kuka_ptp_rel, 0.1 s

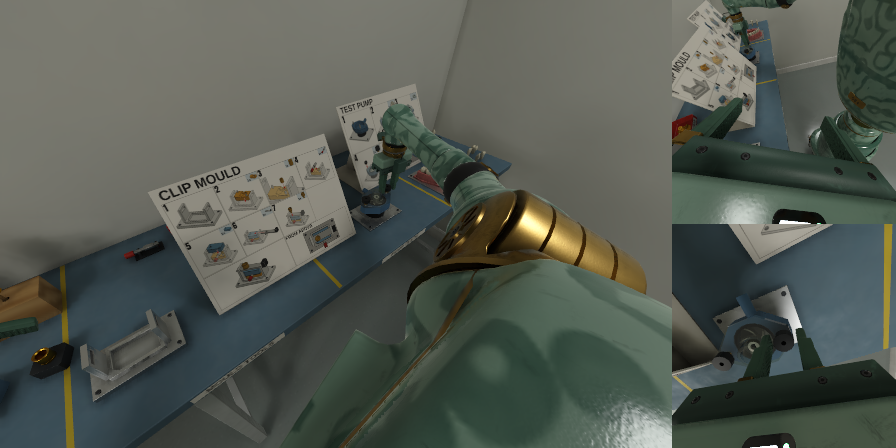R joints 23 66 6 56 96 -117 -150, 350 -706 84, 1 0 -100, -41 -91 0, 33. L joints 55 37 -38 111 -95 95 -98, 381 53 279, -29 -84 -46, -81 47 -35, 110. Torso joints 371. Base. Camera 102 -68 552, 42 -59 -69, -82 -58 0

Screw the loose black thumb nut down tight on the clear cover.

R: PTP_REL {A1 -0.03, A2 0.11, A3 0.07, A4 0.02, A5 -0.08, A6 0.01, A7 -1.12}
R: GRIP(0.4)
L: PTP_REL {A1 -0.02, A2 0.02, A3 0.02, A4 0.08, A5 0.00, A6 -0.02, A7 0.05}
